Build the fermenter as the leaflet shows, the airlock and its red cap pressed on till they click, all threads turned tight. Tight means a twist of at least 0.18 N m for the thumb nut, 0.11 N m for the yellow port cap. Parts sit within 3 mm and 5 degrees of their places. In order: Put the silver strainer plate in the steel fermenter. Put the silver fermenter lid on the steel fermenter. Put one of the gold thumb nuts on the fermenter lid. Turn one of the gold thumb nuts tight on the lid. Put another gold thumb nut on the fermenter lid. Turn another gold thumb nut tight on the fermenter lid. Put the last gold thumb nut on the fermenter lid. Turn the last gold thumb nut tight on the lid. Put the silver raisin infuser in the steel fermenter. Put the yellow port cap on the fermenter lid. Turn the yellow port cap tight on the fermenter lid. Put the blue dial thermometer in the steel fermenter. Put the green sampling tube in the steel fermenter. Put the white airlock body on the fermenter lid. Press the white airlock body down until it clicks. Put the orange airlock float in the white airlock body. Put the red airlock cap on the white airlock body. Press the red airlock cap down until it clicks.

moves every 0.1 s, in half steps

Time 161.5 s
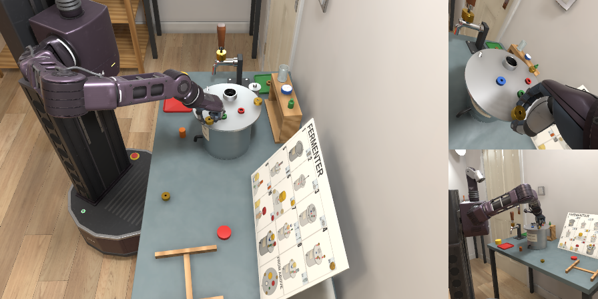C550 R490694444500600500591500541023t512518604i520553606m505554605r492534555l482533550e418629397

R497500504498552501500t501512498i499496499m500493499r500500498l500500498e508488512
R499500503498576501500t501510498m500494499l501500498
R501500502500594500500t501509498i499496498m499493497r500500498
R501498502500600500500t501509498i499495498m499491497r500500498l501501498
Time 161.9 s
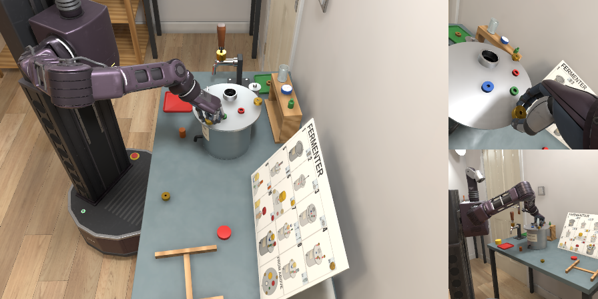C550 R490694444499600500600501491020t513521604i520553605m505553605r492534553l482533548e421626400

R501498502500602500500t501512497i499494498m499491496r500500498
R498498501499604498500t501511497i499495498m500492497r500500498l500500498e550464576
R498498501499604498500t501512497r500500498l500500498e550460589
R497498504498604501500t500511497i499496499r500500498e547454606
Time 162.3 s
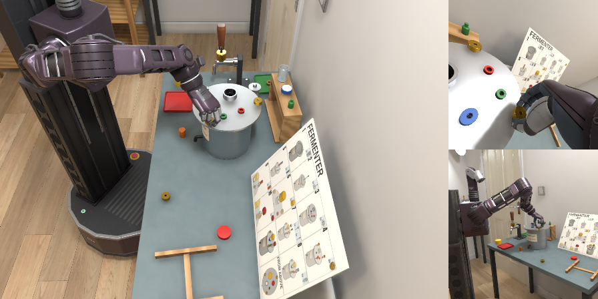C550 R490694444500600500570501429019t513521604i520552605m505553605r492534551l482534546e430620414

R499498503500604500500r500500498l500500498e543462610
R499498503500604500500t500513497i499495499m500491497r500500498
R498498501500604500500t501514496i499494498m500490496r500501498l500501498e536498587
R496500502500600500500t502516496i499493498e530496594
